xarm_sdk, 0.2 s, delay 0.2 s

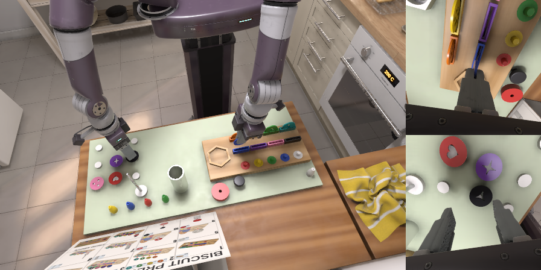R 396 -382 95, 5 7 -100, -87 -48 -8, 58. L 454 -15 113, -2 -17 -98, 100 5 -3, 2. Base. Camera 824 -169 776, -53 5 -85, 19 98 -6
right.set_servo_cartesian([395.7, -382.4, 94.6, -175.5, 2.0, -60.7])
right.set_gripper_position(525)
left.set_servo_cartesian([453.6, -15.0, 113.0, -178.2, 9.9, 93.1])
left.set_gripper_position(17)
base.move(0.0, 0.0, 0.0)

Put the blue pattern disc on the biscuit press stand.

right.set_servo_cartesian([391.4, -436.2, 68.0, -180.0, -7.2, -52.7])
left.set_servo_cartesian([454.9, -11.4, 102.4, -180.3, 8.6, 89.5])
left.set_gripper_position(0)
base.move(-0.1, 0.0, 0.0)
